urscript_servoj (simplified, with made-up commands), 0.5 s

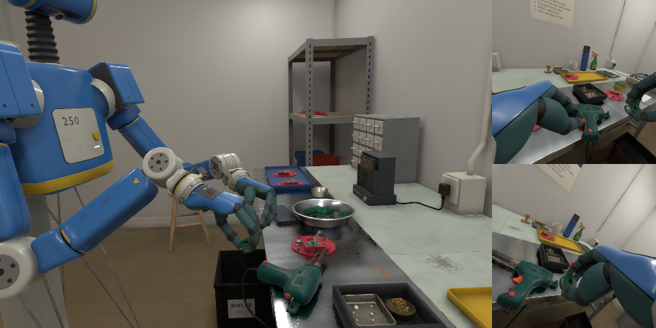R joints 11 13 -19 119 -21 -81 55, 578 -173 311, 39 4 -92, 82 -48 32, 22, tips 16 29 124, 24 66 125, 6 65 125. L joints 23 22 -31 101 33 -44 58, 592 -31 296, 7 -76 -64, -100 -3 -8, 0, tips 15 -41 124, 21 -51 125, 4 -49 125. Torso joints 590. Base. Camera 679 -736 582, -16 97 -20, 99 16 -4
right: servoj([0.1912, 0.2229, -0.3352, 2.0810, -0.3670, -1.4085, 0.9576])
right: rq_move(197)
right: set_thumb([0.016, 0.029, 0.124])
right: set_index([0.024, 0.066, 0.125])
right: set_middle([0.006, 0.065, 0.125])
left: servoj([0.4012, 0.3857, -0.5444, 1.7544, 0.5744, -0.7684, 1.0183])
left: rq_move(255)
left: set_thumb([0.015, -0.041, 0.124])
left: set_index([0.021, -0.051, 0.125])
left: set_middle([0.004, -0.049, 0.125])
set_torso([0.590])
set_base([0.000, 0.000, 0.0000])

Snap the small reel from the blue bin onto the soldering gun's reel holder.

right: servoj([0.4420, 0.1993, -0.2202, 1.7883, -0.2354, -1.5720, 0.8416])
right: rq_move(237)
right: set_thumb([0.020, 0.061, 0.110])
right: set_index([0.020, 0.043, 0.116])
right: set_middle([0.007, 0.050, 0.118])
left: servoj([0.8147, 0.2547, -0.6595, 1.1221, 1.1171, -0.6037, 0.5539])
left: set_thumb([0.016, -0.044, 0.123])
left: set_index([0.021, -0.048, 0.124])
left: set_middle([0.004, -0.049, 0.124])
set_base([0.000, 0.000, -0.0001])
